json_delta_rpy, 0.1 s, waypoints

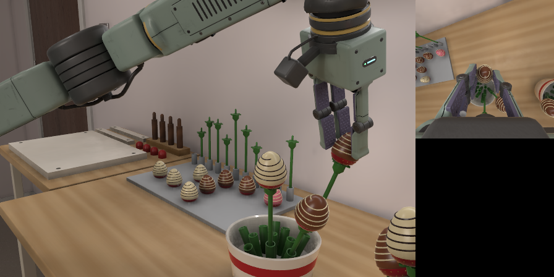R 698 -497 232, 38 12 -92, -20 -96 -21, 32. Base. Camera 241 -784 358, 60 76 -24, 78 -62 -1

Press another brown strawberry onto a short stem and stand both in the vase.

{"arm": {"position": {"x": -0.4, "y": 4.3, "z": -11.5}, "grip": 0.23}, "base": {"forward": -0.6, "left": -0.2, "turn_left": 0.0}}
